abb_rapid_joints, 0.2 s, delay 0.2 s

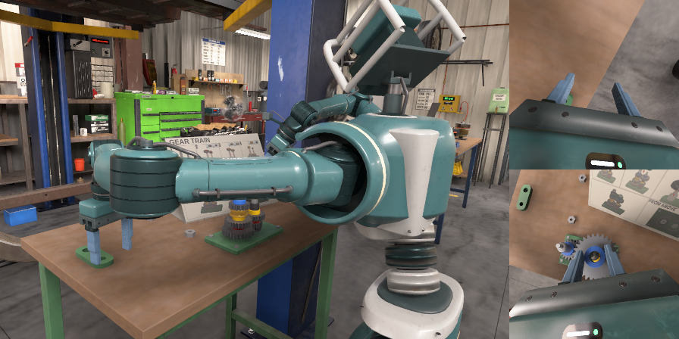R joints 116 40 -100 130 -104 68 70, 422 -65 1073, 53 24 -81, 43 -90 1, 38. L joints 101 72 -104 97 -87 86 -145, 447 412 956, 1 0 -100, -18 98 0, 70. Torso joints 392. Base. Camera -213 778 1305, 60 -77 -22, -78 -62 4
T_ROB_R: MoveAbsJ [116.3,39.9,-100.5,129.9,-103.9,68.1,70.4], vmax, fine, tool0;
T_ROB_R: g_MoveTo 37.7;
T_ROB_L: MoveAbsJ [101.3,71.8,-104.4,96.7,-87.1,85.6,-145.4], vmax, fine, tool0;
T_ROB_L: g_MoveTo 70.5;
Set_torso [391.7];
Set_base [0.0,0.0,0.0];

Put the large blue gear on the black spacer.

T_ROB_R: MoveAbsJ [115.3,36.1,-101.0,128.8,-105.9,67.6,73.0], vmax, fine, tool0;
T_ROB_R: g_MoveTo 26.5;
T_ROB_L: MoveAbsJ [101.2,71.9,-104.4,96.8,-87.1,85.4,-145.5], vmax, fine, tool0;
Set_torso [392.5];
Set_base [0.0,0.1,0.0];
